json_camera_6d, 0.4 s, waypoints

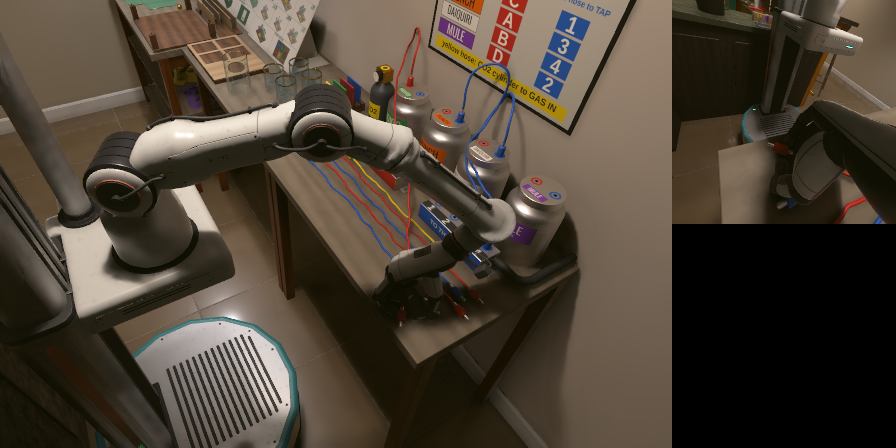R 155 212 1004, -8 89 45, -98 -15 11, 13, tips 25 42 155, 25 92 156, 9 61 105, -14 57 94, -31 56 85. Base. Camera 866, 2 -69 -72
{"arm": {"position": [0.155, 0.212, 1.004], "rotation": [-0.171, 0.435, -0.884, -0.982, -0.152, 0.114], "gripper": 0.013, "thumb": [0.025, 0.042, 0.155], "index": [0.025, 0.092, 0.156], "middle": [0.009, 0.061, 0.105], "ring": [-0.014, 0.057, 0.094], "little": [-0.031, 0.056, 0.085]}, "base": [0.000, 0.000, 0.000]}

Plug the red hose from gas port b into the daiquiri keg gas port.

{"arm": {"position": [0.154, 0.215, 1.005], "rotation": [-0.169, 0.435, -0.884, -0.982, -0.152, 0.113], "gripper": 0.006, "thumb": [0.025, 0.047, 0.155], "index": [0.026, 0.086, 0.156], "middle": [0.009, 0.062, 0.105], "ring": [-0.014, 0.057, 0.094], "little": [-0.030, 0.056, 0.085]}, "base": [0.000, 0.000, 0.000]}
